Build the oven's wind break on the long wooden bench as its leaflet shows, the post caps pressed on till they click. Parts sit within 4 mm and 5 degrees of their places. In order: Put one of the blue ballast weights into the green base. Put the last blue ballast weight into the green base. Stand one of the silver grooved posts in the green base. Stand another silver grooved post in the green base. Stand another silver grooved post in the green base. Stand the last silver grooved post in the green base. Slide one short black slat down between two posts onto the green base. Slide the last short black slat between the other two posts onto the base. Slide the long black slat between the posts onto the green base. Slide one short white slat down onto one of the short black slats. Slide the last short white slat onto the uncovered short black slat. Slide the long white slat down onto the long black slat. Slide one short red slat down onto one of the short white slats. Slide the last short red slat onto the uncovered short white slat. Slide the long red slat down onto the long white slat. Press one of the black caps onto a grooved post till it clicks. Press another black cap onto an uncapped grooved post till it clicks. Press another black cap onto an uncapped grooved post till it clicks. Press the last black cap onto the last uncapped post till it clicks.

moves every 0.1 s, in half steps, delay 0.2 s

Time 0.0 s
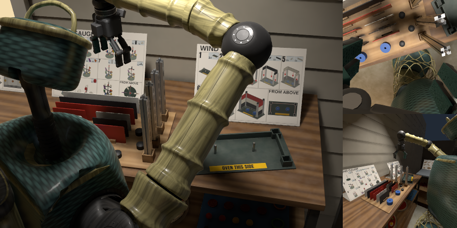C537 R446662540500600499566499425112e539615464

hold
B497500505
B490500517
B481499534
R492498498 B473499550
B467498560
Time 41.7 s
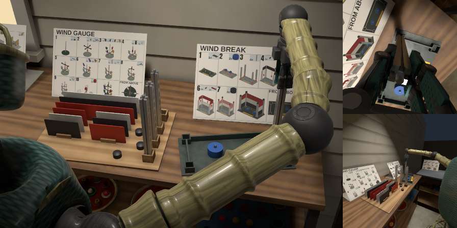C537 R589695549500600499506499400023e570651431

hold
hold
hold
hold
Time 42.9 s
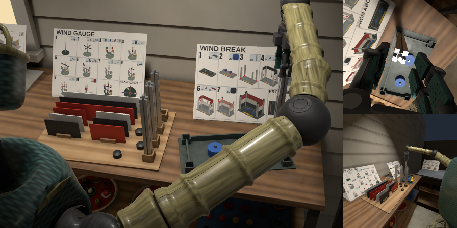C537 R584676548500600500505500400047e567642431

R394494474498508501500
R396498473498508501500
R391500474498506501500
R390500475499506503500
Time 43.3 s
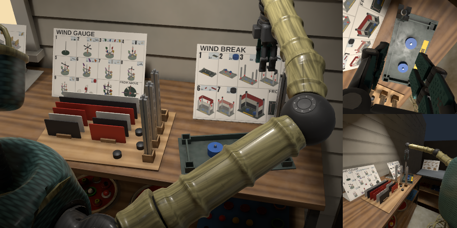C537 R565673544501600500500500400047e568639425

R392498476499506503500
R394500474501506502500
R391500474500506500500
R391498474498508501500
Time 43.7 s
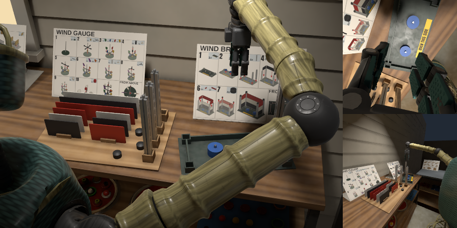C537 R542673538501600500496500400047e568636422

R392500476499508503500e491488508
R394500477499506503500e489488512
R392500476499506503500e484482516
R390500475498506501500e481476518
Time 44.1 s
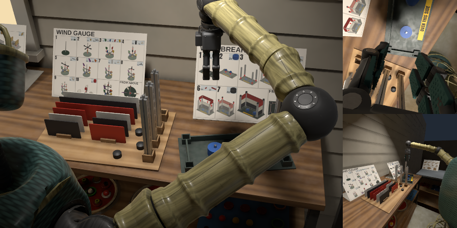C537 R517673532501600500490500400047e566632424

R391500474498506501500e480476521
R391500474499506503500e475474524
R392500476499506503500e473474525
R394500477499506503500e469474530
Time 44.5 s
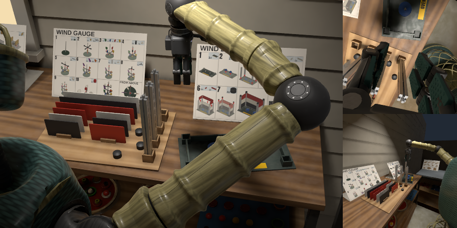C537 R496673527501600499486499401047e561627428

R402502479500506500500e471476529
R415508480500506500500
R448516487
R478520496
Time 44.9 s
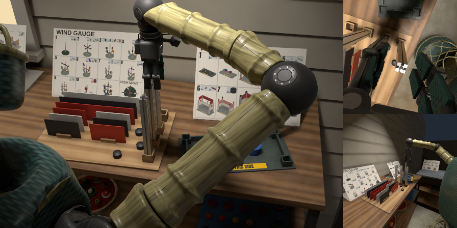C537 R475673522501600500482500402047e554621434

R494516499499500503500
hold
hold
hold
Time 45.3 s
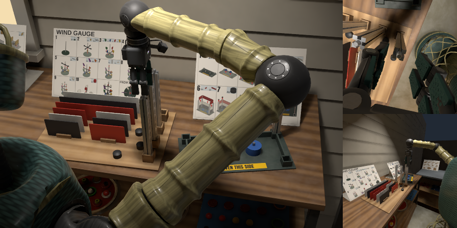C537 R470677521501600499481499402047e554621435

hold
hold
R501500502
R501502502
hold
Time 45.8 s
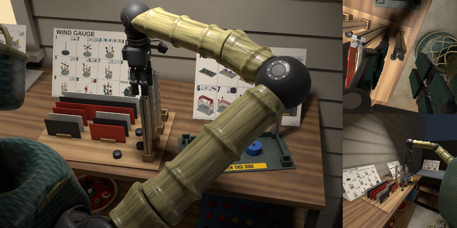C537 R470677521500600499481499402047e554622435

hold
hold
R500512500
R500526500
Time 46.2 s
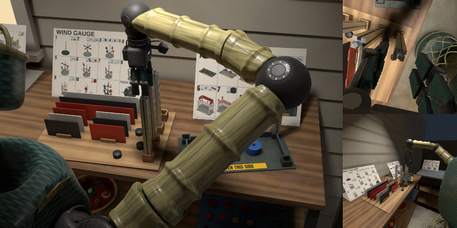C537 R470677521500600499481499402047e554622435

R500540500
R500548500
R499552498
R498548501
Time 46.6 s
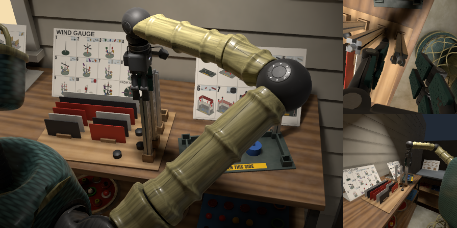C537 R470685521500600499481499402047e555624436

R498540501
R500530500
R500516500
hold
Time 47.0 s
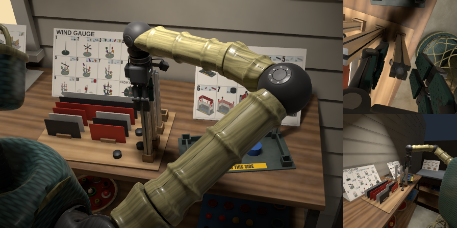C537 R470694521500600499481499402047e556628438

hold
R499500498500500500460
R499500498500500500460
R500500500500500500460
R498500501500500500472
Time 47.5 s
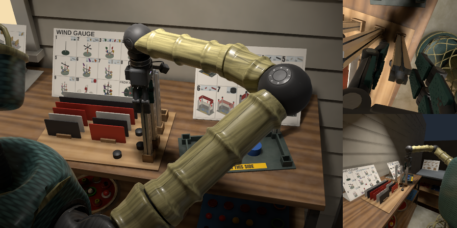C537 R470695521500600499481499402028e557628438

hold
hold
R500500500
hold
